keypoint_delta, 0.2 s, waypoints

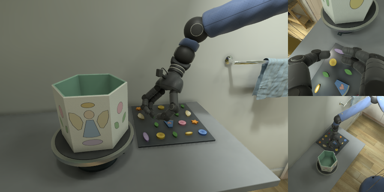R 41 317 513, -44 75 -49, -60 17 78, 31, tips 0 -27 159, 15 26 160, -15 26 160. Camera 408, 1 42 91, 100 -2 0

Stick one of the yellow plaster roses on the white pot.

R493500476546542544549536537t500500500i500500500m500500500
